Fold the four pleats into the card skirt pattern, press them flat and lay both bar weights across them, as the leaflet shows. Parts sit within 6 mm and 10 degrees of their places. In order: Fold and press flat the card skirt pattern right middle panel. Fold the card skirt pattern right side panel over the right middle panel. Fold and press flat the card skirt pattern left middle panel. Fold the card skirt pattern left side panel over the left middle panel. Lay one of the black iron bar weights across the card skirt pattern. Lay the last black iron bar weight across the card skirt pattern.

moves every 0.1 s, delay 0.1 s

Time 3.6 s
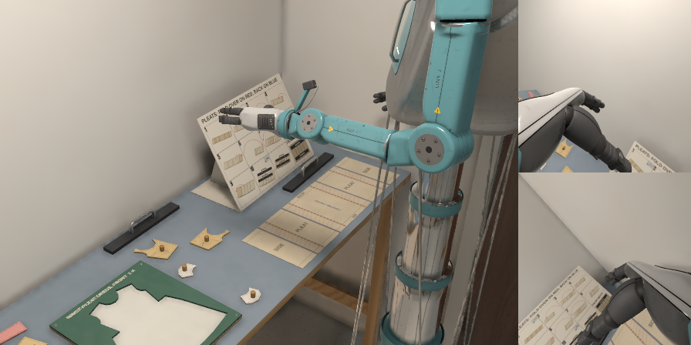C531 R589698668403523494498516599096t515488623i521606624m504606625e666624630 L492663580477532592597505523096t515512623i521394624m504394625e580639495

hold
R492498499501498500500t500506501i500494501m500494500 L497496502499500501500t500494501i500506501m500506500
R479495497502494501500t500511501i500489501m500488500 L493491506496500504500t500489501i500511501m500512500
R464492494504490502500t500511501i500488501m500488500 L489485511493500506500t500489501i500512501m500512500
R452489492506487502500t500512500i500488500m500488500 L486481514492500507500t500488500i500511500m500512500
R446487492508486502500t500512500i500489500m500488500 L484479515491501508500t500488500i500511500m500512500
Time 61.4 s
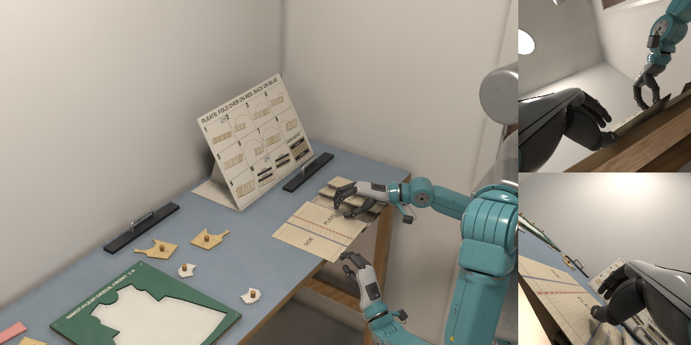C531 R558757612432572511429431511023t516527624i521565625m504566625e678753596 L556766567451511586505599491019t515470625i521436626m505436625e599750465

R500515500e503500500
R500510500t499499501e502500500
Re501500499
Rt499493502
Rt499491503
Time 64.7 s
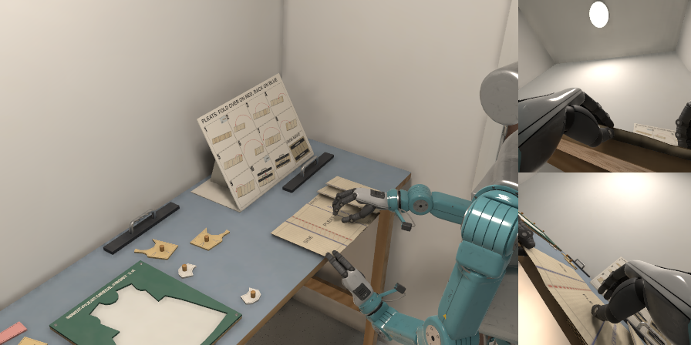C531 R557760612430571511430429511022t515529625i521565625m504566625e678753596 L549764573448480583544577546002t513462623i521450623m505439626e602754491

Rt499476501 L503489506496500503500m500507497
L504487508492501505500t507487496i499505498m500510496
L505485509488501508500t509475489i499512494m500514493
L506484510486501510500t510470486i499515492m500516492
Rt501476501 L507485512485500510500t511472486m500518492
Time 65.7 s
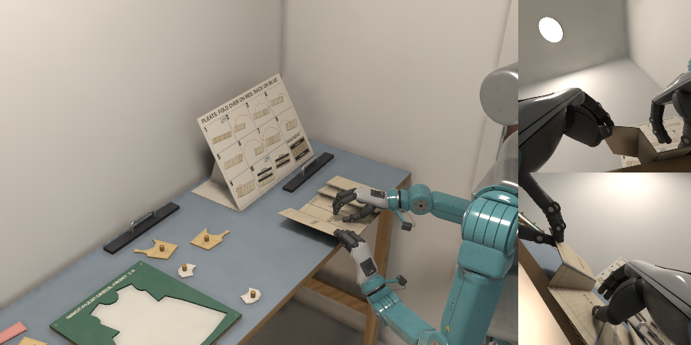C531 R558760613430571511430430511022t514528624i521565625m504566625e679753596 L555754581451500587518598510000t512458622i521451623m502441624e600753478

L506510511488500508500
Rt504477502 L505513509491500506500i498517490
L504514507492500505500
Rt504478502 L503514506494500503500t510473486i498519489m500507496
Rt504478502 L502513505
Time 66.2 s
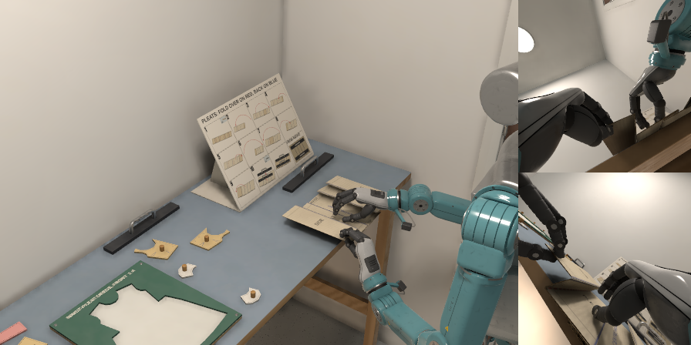C531 R558760613430571511430430511022t514528623i521565625m504566625e679753596 L558759585450510586506600492000t514458622i521448623m505447623e600753478

L501513504t505486494i499511495m500503498
L501514502t499500500i499501500m500499501
Rt505478502 L500512501t499501500i499500500m500498501
L500509502t499500499i500500499m500496501
Rt505479502 L501507505t499500499i500500499m500496500
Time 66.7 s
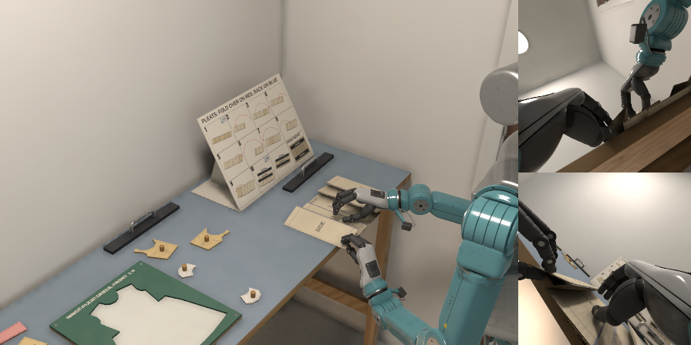C531 R558760613430571511430430511022t515528623i521565625m504566625e678753596 L559765586450510586505599491001t515461623i521445625m504446623e600754481

L503506508t499502499i500500499m500496500
Rt505479503 L505505511i500500499
L508503513t500502500i500501499
Rt506480503 L508502513t501501502i500497501m500501502
L506502509i500496501m500501502
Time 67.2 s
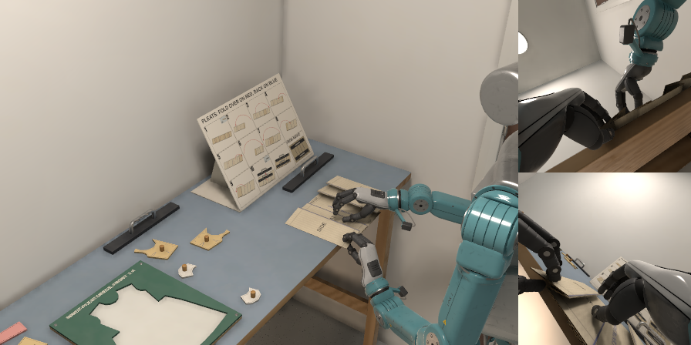C531 R558760613431571511430430511022t515528624i521565625m504566625e679753596 L562767590450510586505599491007t514463622i521440624m504442623e601754486

L503502505m500497502
L501503502t500497501
L500503501t500496500
L499503500t500496500m500500499
Rt505479501 L499503501t500496500i500501500m500502499
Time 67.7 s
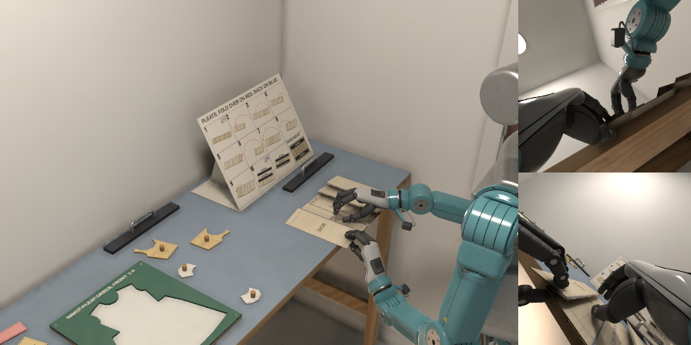C531 R558760613431571511430430511022t515529625i521565625m504566625e679753596 L563767592450510586505599491009t515461624i521435625m504438626e602754487

Lt501493497i500506498m500505498
Lt502482492i499514496m500509497
Lt504473485i499521492m500513495
Lt504473485i499520492m501513495
Lm501513494
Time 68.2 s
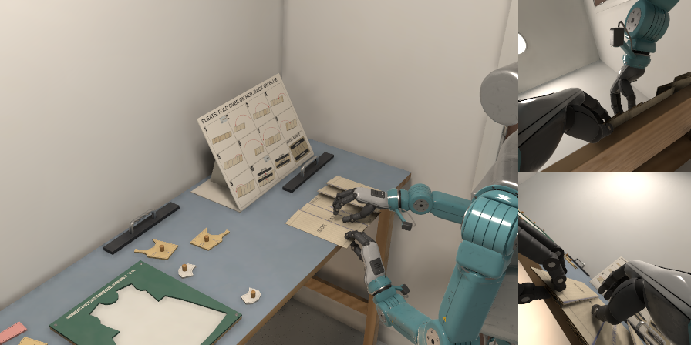C531 R558760613431571511430430511022t516529624i521565625m504566625e679753596 L563768592450511586505599491000t516454622i521440624m504440625e601754488

Rt504479502
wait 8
L500501500
Rt503479502
hold
hold
hold
hold
Rt503480502
Lt503476487i499516494m500511495
Lt501489495i500507498m500505498
Rt502480502 L499499500t500501500i500499500m501500500
L499498500m500499500
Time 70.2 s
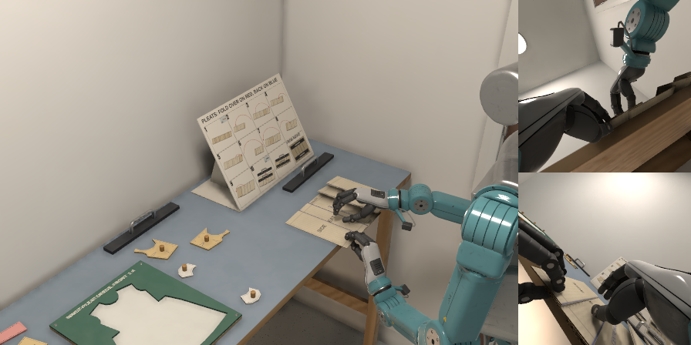C531 R558760613431571511430430511022t516529624i521565625m504566625e679753596 L563768592450510586505599491000t515455622i521440625m504440625e602754487

L499498501t500501500i500498500m500499500
L501498503500501500500t500501500i500498500m500498500
L503499505t500502500i500498500m500498500
L506499508
L507500510t500504501i500499500
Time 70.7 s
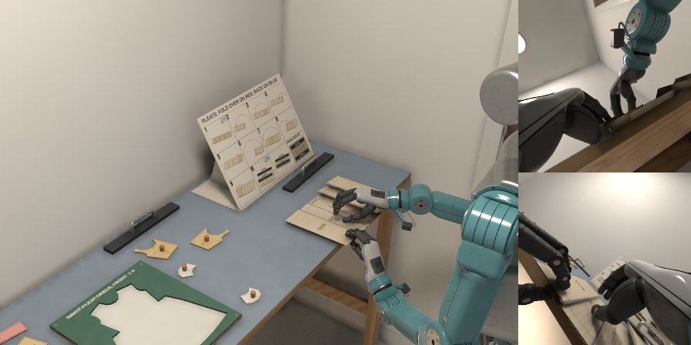C531 R558760613431571511430430511022t516529624i521565625m504566625e679753596 L564767593451511586505599491008t515459623i521436625m504436626e602754488

L505501509t500504501i500502500
L503501506i500503501
L501501503
L500502501t500502500i500504500
Rt501480502 L500504500i500506500
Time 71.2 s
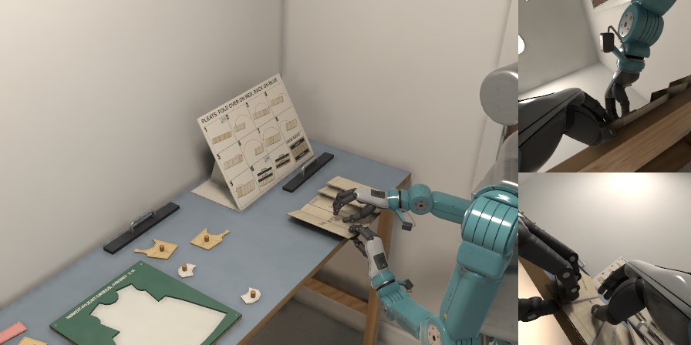C531 R558760613431571511430430511022t516529624i521565625m504566625e679753596 L566767596451510586505599491011t515463624i521439626m504435626e603754491

L500506501i500504500
L499508501t501491497i500506497m500505498
L499509500t503478491i499515493m500509496
L499509500499500500500t505469485i498523489m500513495
Rt501480502 Li498524489m500511495
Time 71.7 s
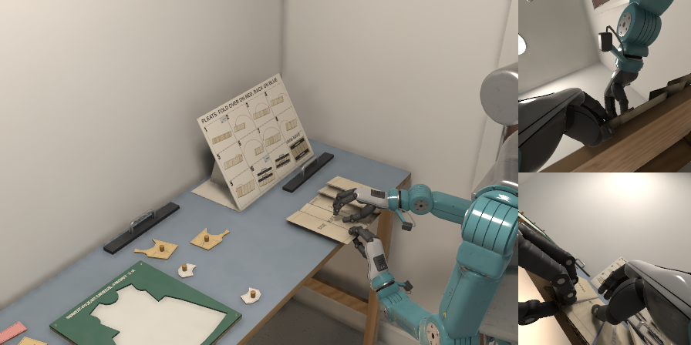C531 R558760613431571511430430511022t516529624i521565625m504566625e679753596 L566768597451509587505600492000t516454620i521439626m504438624e602754493

Lt503479489i501526489
Rt500480502 Lt504480489i501526488m501510496
hold
L500506500
hold
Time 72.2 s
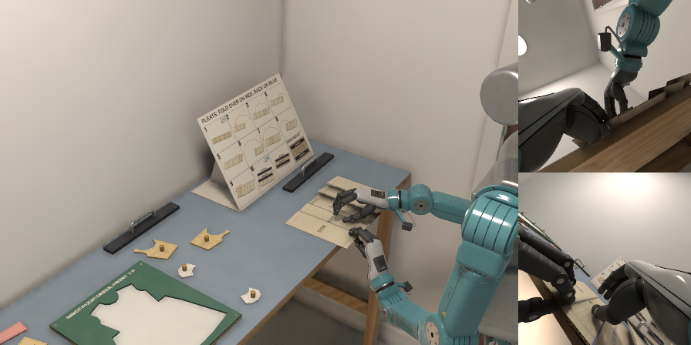C531 R558760613431571511430430511022t515529624i521565625m504566625e679753596 L566768597451509587504600492000t515453621i519439625m504439624e602754493

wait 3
Rt500480502
hold
hold
Lt502480489i501526488
hold
Lt502485492i500520492m501507497
Rt499480502 L500502500t500495498i499507498m500502499
L500499500t500501500i499500500m500499500
L499496500t500501500i499499500m500499500
L499496500t500501500i499498500m500498500
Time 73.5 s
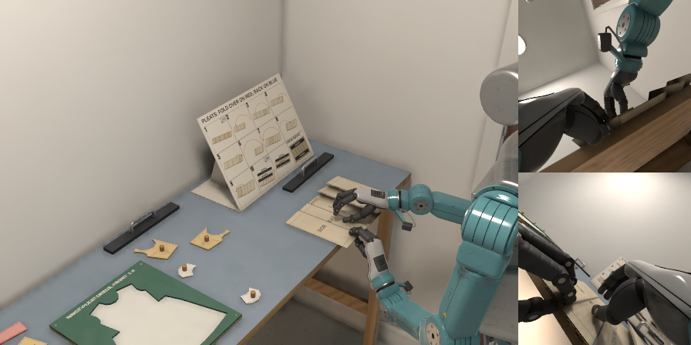C531 R558760612431571511430430511022t515529624i521565625m504566625e679753596 L566768596451510587505599491002t515455621i519438626m504437625e603754491

L501495498t500501500i499497500m500498500
L504495496t500501499m500497500
L509496491i500499500
L514497487
L515495485499501499500t501504499i501499499m500499500e507500479
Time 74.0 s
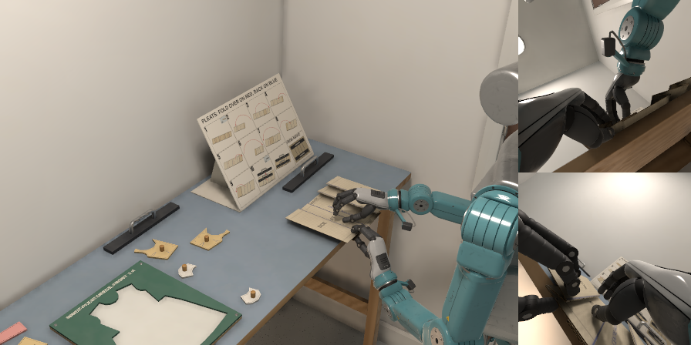C531 R558760613431571511430430511022t515529624i521565625m504566625e679753596 L569765594451511586505599491011t515461622i518435626m504434625e606754486

R500508500 L512495487496502498500t500510502i502499500
R500500500 L505494493492506497500t500511503m500501501
R500490500 L499494499488509495500
R501478500 L495494502486510494500t500504501m500501500
R503471501t500490501 L495494502486510494500
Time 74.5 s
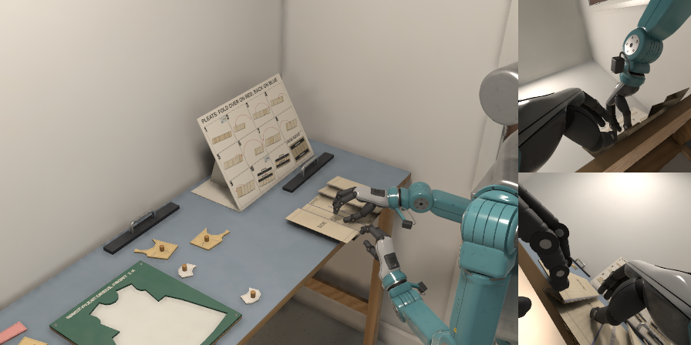C531 R558757612432572511429431511035t514516626i521565625m504566625e678753596 L573763590460525588509597477021t515470624i520434626m504434626e604753474

R514478506500503500500t501507500e509498507 L495494503485509494500i501500500
R527492512499507500500t501516499e525499505 L495495504485507493500
R540500517499510499500t501515498e535500493 L496496506484501493500
R547500519500512499500t500509498e539499482 L497497507484496494500
R551500520500513499500t500504499e540497476 L497497507483494494500
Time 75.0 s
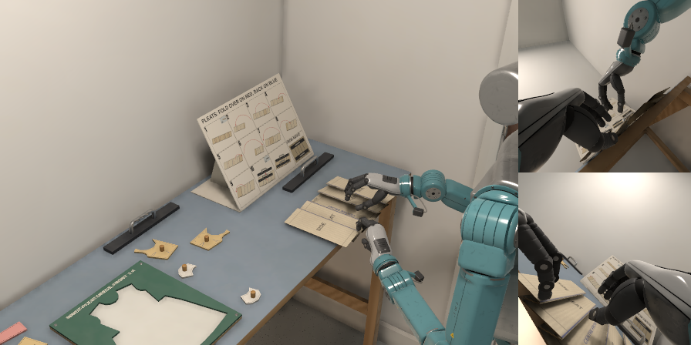C531 R571750618434573517430432519025t515525625i521565625m504566625e690753594 L571761592473553581517585450022t515472624i521434626m504434625e609753473

R548500520500512499500 L497498506484494494500
R530501514500508499500 L498500503490495496500
hold
hold
R500500500 L499500500500500500500
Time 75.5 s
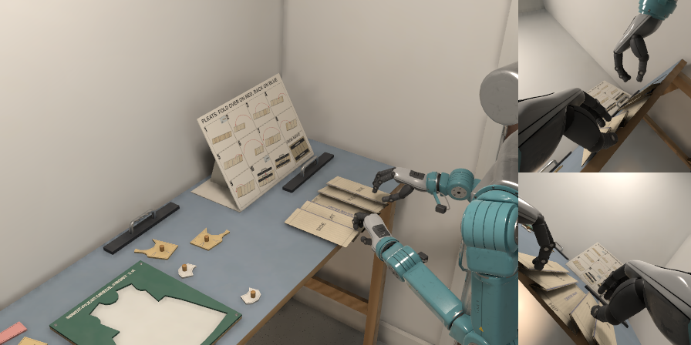C531 R587750625438574526432432529023t515527624i521565625m504566625e700751588 L570761593472568568527573437023t515472624i521434626m504434625e622753483

hold
L500500500
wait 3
L501500500
hold
hold
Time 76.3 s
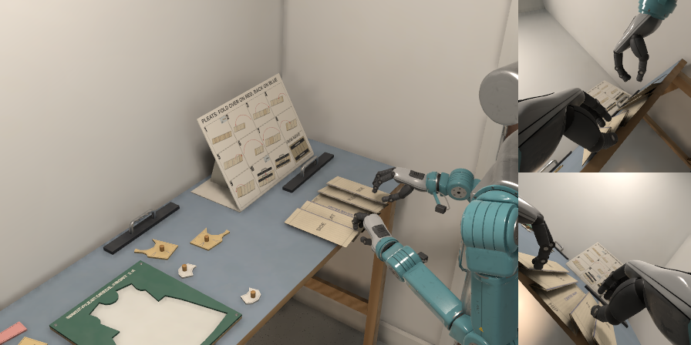C531 R587750625438574526432432529023t515527624i521565625m504566625e701751588 L570761593472568568527573437023t515472624i521434626m504434625e623753483

hold
Le495500497
Le488501493
Le483502491
Le481502491
L500500500e481501491
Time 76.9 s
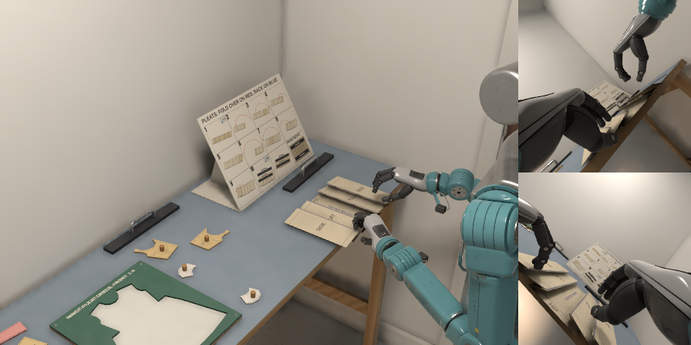C531 R587750625438574526432432529023t515527624i521565625m504566625e701751588 L570761593472568568527573437023t515472624i521434626m504434625e616753479

Le481500492
Le480500493
Le479500493
Le479499494
R511505505500504500500 L499500502497499498500
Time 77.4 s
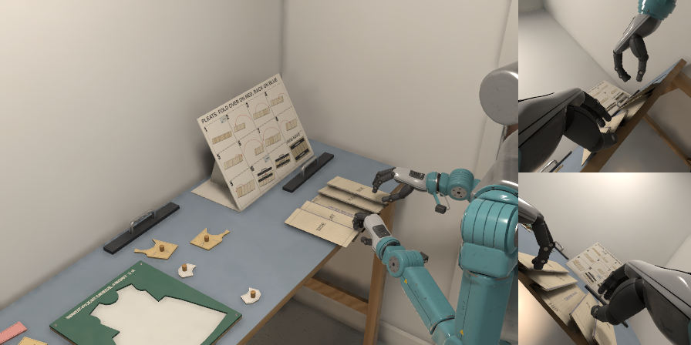C531 R587750625438574526432432529023t515527624i521565625m504566625e701751588 L570761593472568567527573437023t515472624i521434626m504434625e606753476

R527511513500508499500 L498499503492497497500
R526521514500507499500 L499499503493497497500e491501507
R510529509
R494525508 L494500504499500500500
R486511510 L488499508
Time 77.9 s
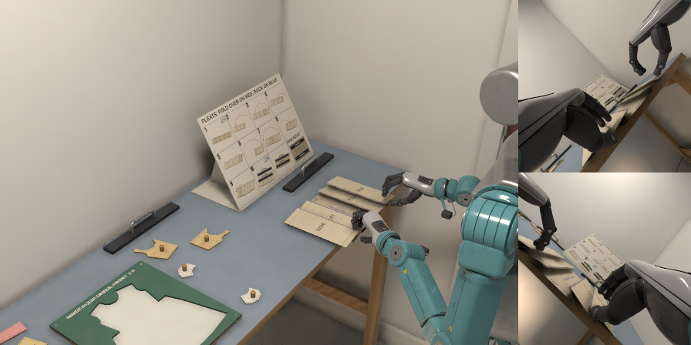C531 R595760630441574531434433534023t515527624i521565625m504566625e706750583 L569761594472574561531567433023t515472624i521434626m504434625e601754478

R484502511 L483500512
R483500512 L482501512
R483500512 L482500512
R483500511 L482499512
R488500508 L487499509
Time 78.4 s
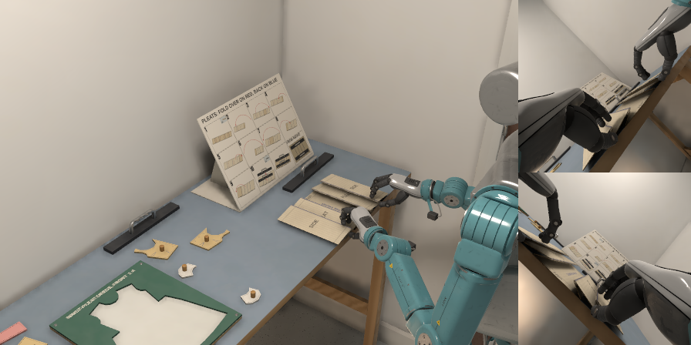C531 R586761636441574531434433534023t515527624i521565625m504566625e697752589 L560761600472574561531567432022t515472624i521434626m504434625e593753485

R493501505 L493501505
R501497499 L501498499
R507493495 L507493495
R510482493 L510482493
R508470494t500498500i500502500m500502500 L508470494t500502500m500499500
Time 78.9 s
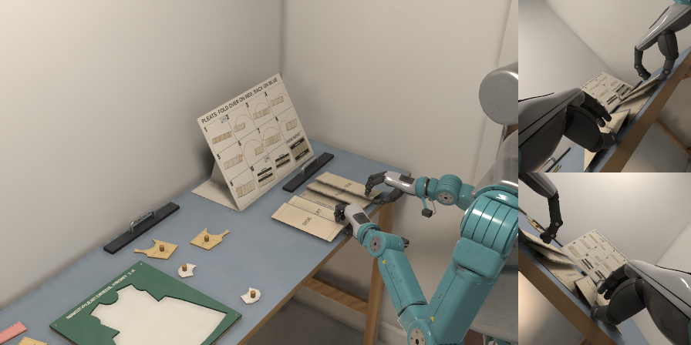C531 R585759637441574531434433534023t515528624i521565625m504566625e697752589 L559759601472574561531567432022t515472624i521434626m504434625e592753484

R505466497 L505466497t500503500i500498499m500498500
R501469499 L502468499
R498467502500501501500 L496468495500499500500i500499500
R496461506502501503500 L489465489501497500500
R494465511503501506500 L480472479501494501500
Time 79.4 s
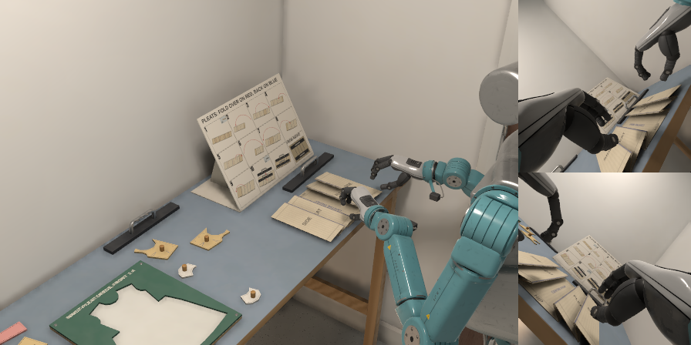C531 R587741636440574532435432535026t515526624i521567625m504568625e693752594 L560741598471574561532567433027t515474624i521432625m504433625e587751486

R493477514504502507500 L473485469502491502500
R495489510503502506500 L469495464502490502500
R497496504 L467496462503489502500e501497471
L466496463503489502500
L466496463502489502500
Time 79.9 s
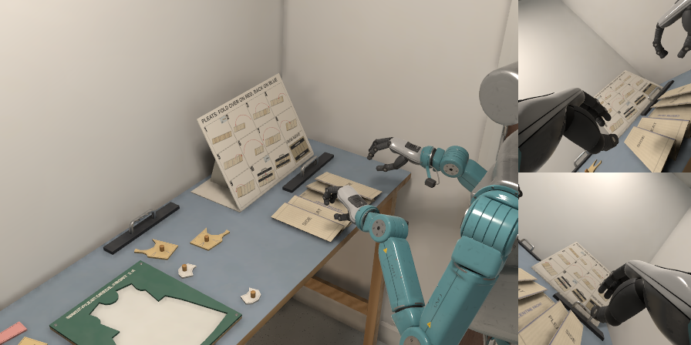C531 R584732641435567536442426533026t515526624i521567625m504568625e690753596 L545734581459571558540571442027t515474624i521432625m504433625e586750473

L467497463502489501500
L467496463502489502500
L471497468502490502500
L478497475502492501500
L487499485501495501500
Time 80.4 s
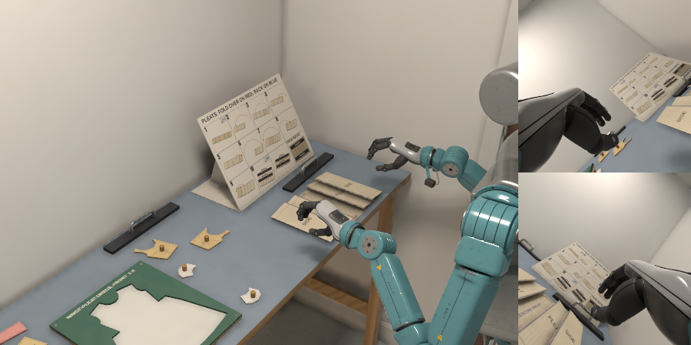C531 R584732641435567536442426533026t515526624i521567625m504568625e690753596 L528733562447567552548574453027t515474624i521432625m504433625e589748463

L494500494
hold
hold
hold
B501502500
B503508500
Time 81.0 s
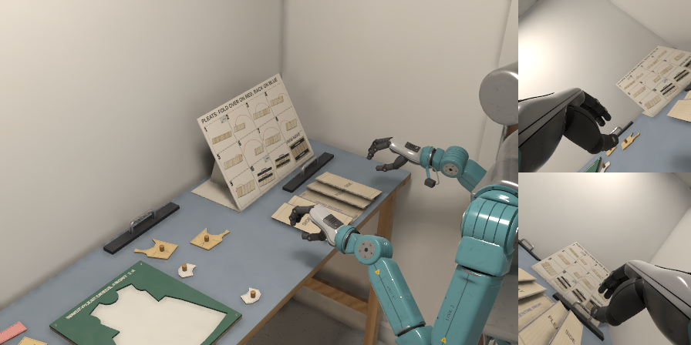C531 R584732641435567536442426533026t515526624i521567625m504568625e690753595 L525732560445567551549574454027t515474624i521432625m504433625e589748462

L500500500 B506515500
R499500499 B509522500
B512529500
B514535500
B516541499
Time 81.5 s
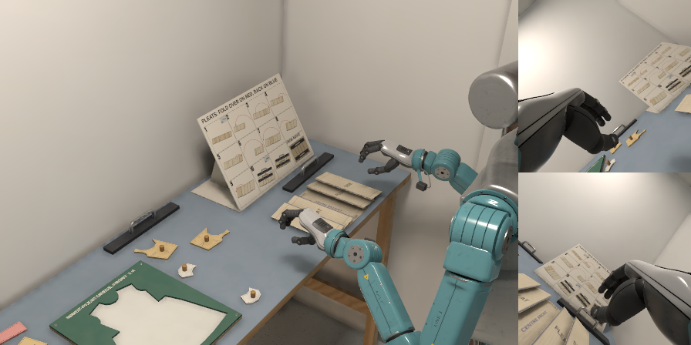C531 R574732634435567536442426533026t515526624i521567625m504568625e678753588 L515732554445567551549575454027t515474624i521432625m504433625e577748455

B518546499
B521551500
B522555500
B524558499
B525561499
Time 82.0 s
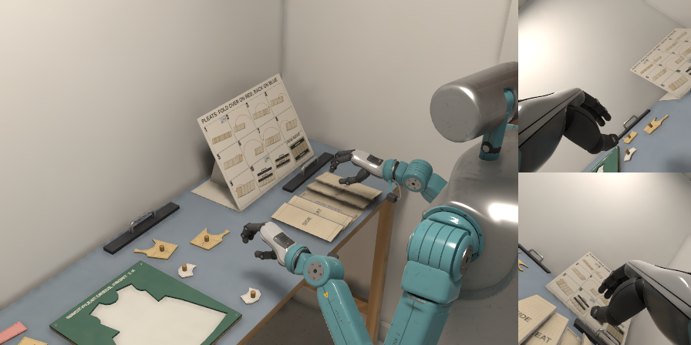C531 R549732619435567536442426533026t515526624i521567625m504568625e652753572 L490732538446567551549574454027t515474624i521432625m504433625e551748439

B526564500
B526566500
B526566500
B526566499
B526565499
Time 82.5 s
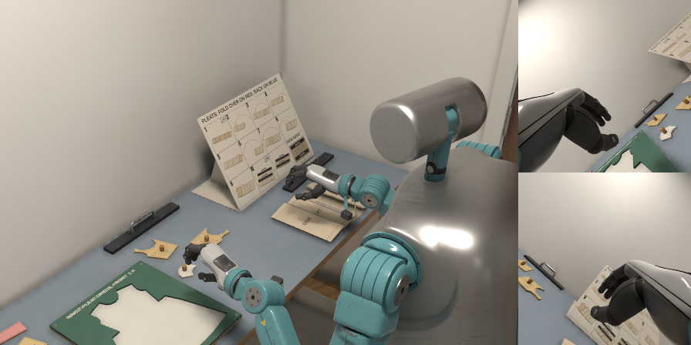C531 R516732599435567537442426533026t515526624i521567625m504568625e619753552 L457732518446567551548574454027t515474624i521432625m504433625e518748419

B526563499
B525561500
B523558500
B522555500
B520550499
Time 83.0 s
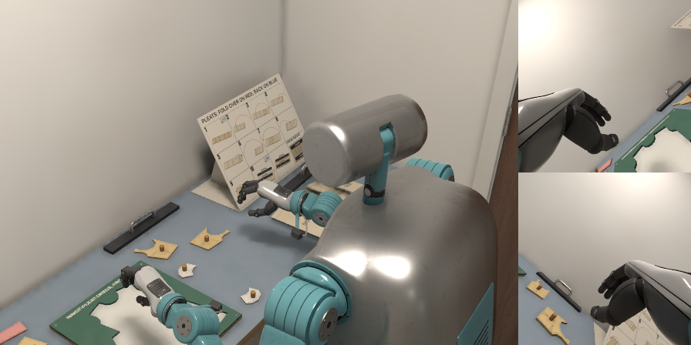C531 R486732580435567537442426533026t515526624i521567625m504568625e589753533 L426732500446567551548574454027t515474624i521432625m504433625e487748401

B518545499
B516540500
B514534500
B511528500
B508521500
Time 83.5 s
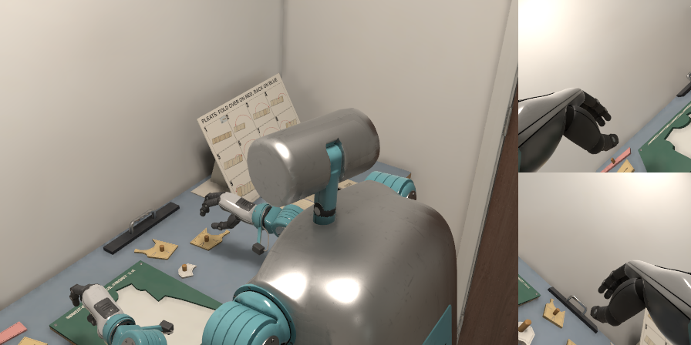C531 R465732568435567537442426533026t515526624i521567625m504568625e570753521 L406732487446567551548574454027t515474624i521432625m504433625e468748389

B506514500
B503507500
hold
hold
hold
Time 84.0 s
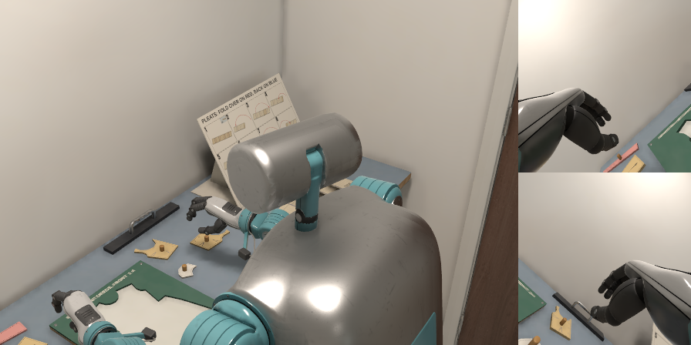C531 R461732565435567537442426533026t515526624i521567625m504568625e566753519 L401732485446567551548574454027t515474624i521432625m504433625e465748387

hold
hold
hold
R492501507500501501500
R483503516499503501500e483500511
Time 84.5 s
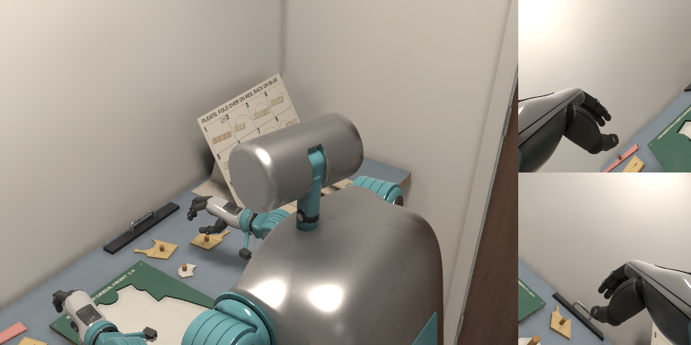C531 R460732566435566537443425533026t515526624i521567625m504568625e565753520 L401732485446567551548575454027t515474624i521432625m504433625e465748387

R472506527498505502500e474498519
R465508534498506503500e468496523
R461508538498506503500e463494523
R460508538497506503500e462490525
R460508539497507503500e462487525
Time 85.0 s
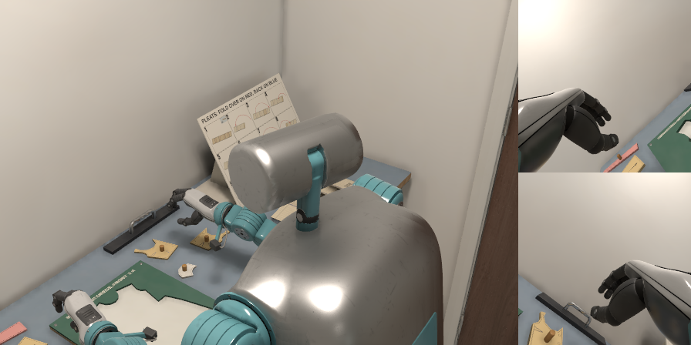C531 R441736583436565541450425542026t515526624i521567625m504568625e548750531 L401732485446567551548574454027t515474624i521432625m504433625e465748387

R461510538498507503500e462485522
R463519534499505503500e463486513
R467528529499503502500
R475529520
R484524511
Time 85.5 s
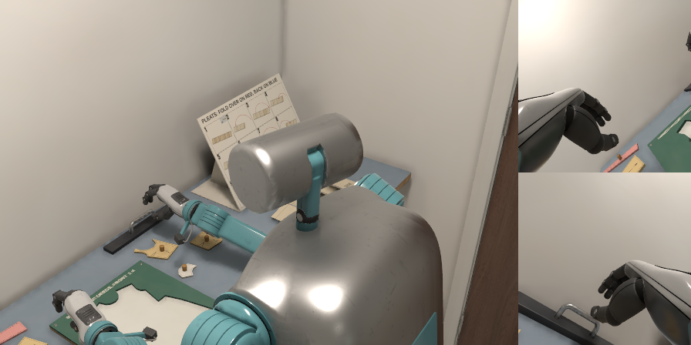C531 R424747600437564544456424548026t515526624i521567625m504568625e529743536 L401732485446567551548574454027t515474624i521432625m504433625e465748387

R492514504
hold
hold
hold
R495505507
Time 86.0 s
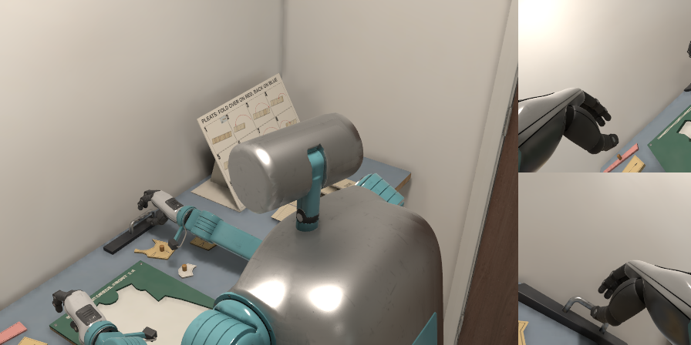C531 R422750601437564544456424548026t515526624i521567625m504568625e526743534 L401732485446567551548575454027t515474624i521432625m504433625e465748387

R490509514
R487512514
R487512511
R489510507
R492508504
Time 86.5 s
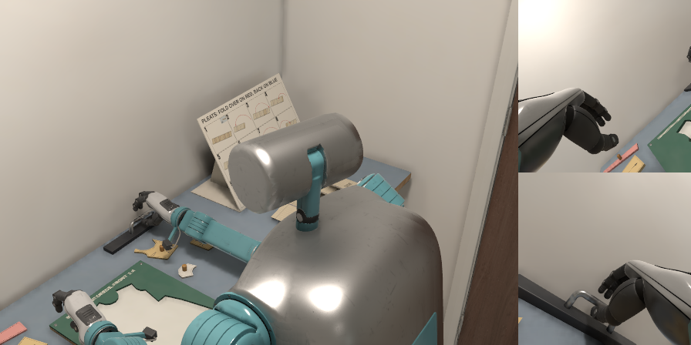C531 R416755607437564544456424548027t515526624i521567625m504568625e515737534 L401732485446567551548574454027t515474624i521432625m504433625e465748387

R496506502
R498503501
hold
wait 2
Rt500505500i500496500m500495500
hold
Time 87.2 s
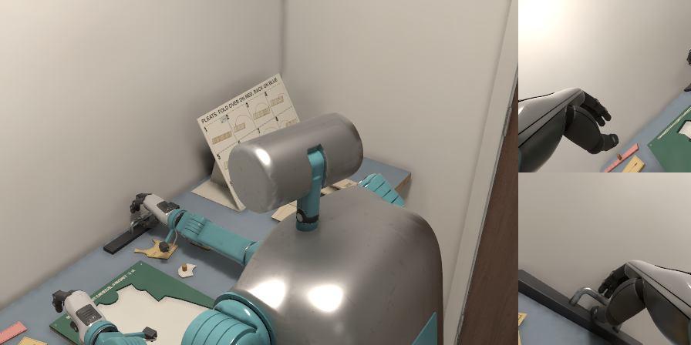C531 R414757608437564544456424548026t515526624i521567625m504567625e512735533 L401732485446567551548574454027t515474624i521432625m504433625e465748387

Ri500496500m500495500
Rt500504500i500496500m500495500
Ri500496500m500495500
Rt500504500i500496500m500495500
Rt500504500i500496500m500495500
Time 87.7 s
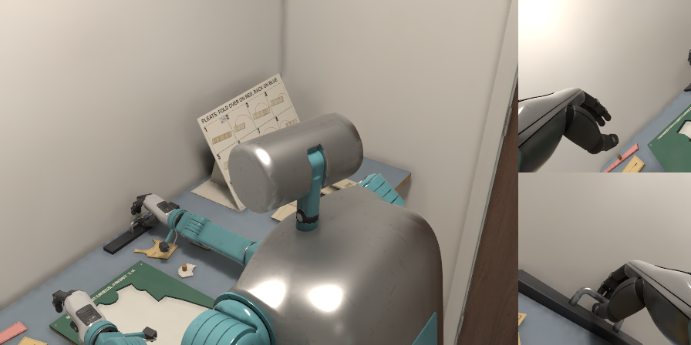C531 R414757608437564544456424548012t515533624i521560625m504559625e512735533 L401732485446567551548574454027t515474624i521432625m504433625e465748387

Rt500499500i500496500m500495500
Ri500496500m500495500
Ri500496500m500495500
Ri500495500
Ri500495500
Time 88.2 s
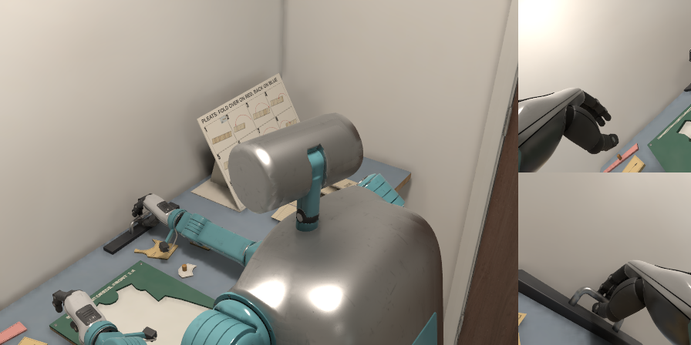C531 R414757608437564544456424548006t515532624i522555625m504551626e512735533 L401732485446567551548575454027t515474624i521432625m504433625e465748387

Rt500509498i499496498m501497498
Rt502522493i498489495m501494497
R500496500t500505499i500497499m500498499
R500487500t501514495i500492497m500496498
R500476501t504527487i499484492m500493496e516503517
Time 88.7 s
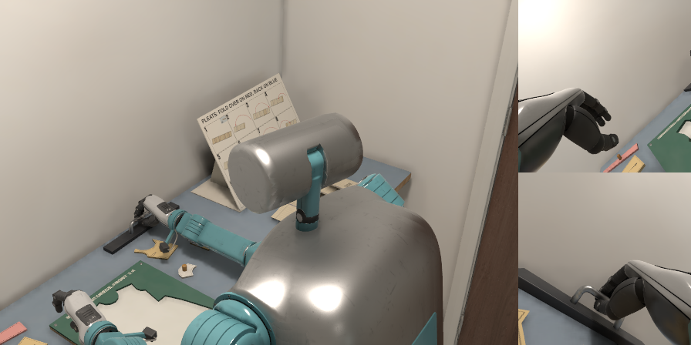C531 R415757608438564544456424548000t515535624i521548624m504547624e514736534 L401732485446567551548574454027t515474624i521432625m504433625e464748387

R500466499t505534483i498483491m501492495e520501524
R507462494t505534483m501493496e526503524
R517467484500500500500t505531485i498483491e533509517
R526476475i498482490m501493497e538515508
R531484470e538517499
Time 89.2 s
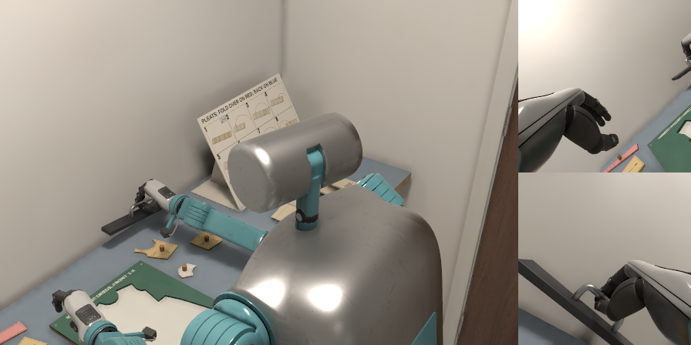C531 R419743604438564545456424548000t515537623i521545623m506544622e528740542 L401732485446567551548574454027t515474624i521432625m504433625e464748387

R533488469t505532484i498482490m499493496e535518490
R534490470i498481490m501493496
R534490471
R535490471t506533484i498480489m501493496
R535490471
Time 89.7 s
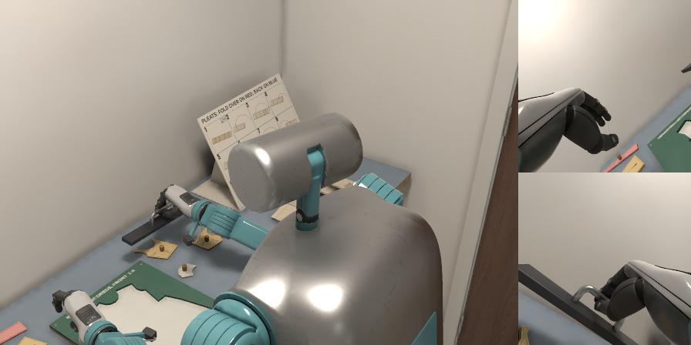C531 R436739588437564544456424548000t514537623i520545624m504542622e546748535 L401732485446567551548574454027t515474624i521432625m504433625e465748387

R534491471
R534491472e530507484
R535491472e531505483
R535490472501501500500e531503482
R534490472e530502480
